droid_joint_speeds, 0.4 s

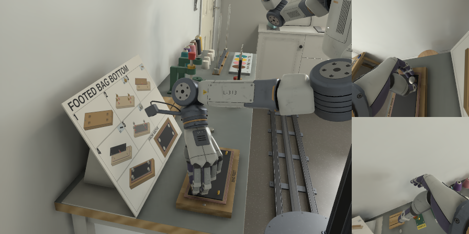R joints 39 64 3 116 -113 84 -91, 544 -362 459, 49 65 -57, 75 -65 -11, 96, tips 15 -12 123, 21 106 124, 4 106 125, -13 107 122, -28 104 102. L joints 60 44 -74 73 46 -106 137, 559 422 43, 0 0 -100, 35 -94 0, 24, tips 15 -27 125, 23 -66 125, 6 -66 125, -10 -40 66, -21 -39 59. Torso joints 781. Base. Camera 576 1036 515, 5 -90 -43, -100 -6 2

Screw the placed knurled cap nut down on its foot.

[0.00, 0.00, 0.01, 0.01, 0.00, 0.00, 0.00, 0.00, 0.000, 0.000, 0.000, 0.000, 0.000, 0.000, 0.000, 0.000, 0.000, 0.000, 0.000, 0.000, 0.000, 0.000, 0.000, 0.04, -0.31, 0.28, -0.74, 0.25, -0.29, 0.70, 0.74, 0.000, 0.000, 0.000, 0.000, 0.000, 0.000, 0.000, 0.000, 0.000, 0.000, 0.000, 0.000, 0.000, 0.000, 0.000, 0.001, 0.000, 0.000, 0.000]
